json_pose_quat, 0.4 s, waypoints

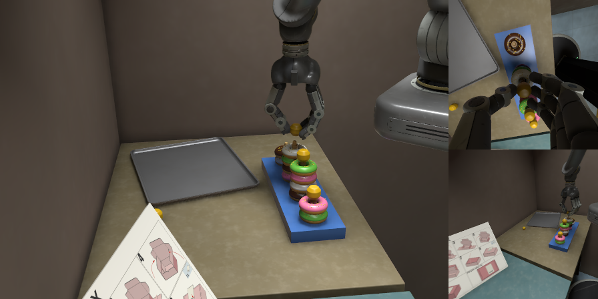R 361 125 174, -2 -1 -100, -89 -45 2, 25, tips 0 -24 175, 30 20 177, 0 24 178, -30 20 177. Camera -207 1144 629, 56 -72 -40, -80 -60 -3
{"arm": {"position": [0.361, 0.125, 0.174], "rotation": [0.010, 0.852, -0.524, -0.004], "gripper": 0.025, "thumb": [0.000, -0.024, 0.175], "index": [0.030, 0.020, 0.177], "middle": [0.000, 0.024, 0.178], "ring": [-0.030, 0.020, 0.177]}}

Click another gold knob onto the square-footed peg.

{"arm": {"position": [0.363, 0.126, 0.170], "gripper": 0.010, "thumb": [0.000, -0.020, 0.174], "index": [0.030, 0.021, 0.177], "middle": [0.000, 0.017, 0.176]}}
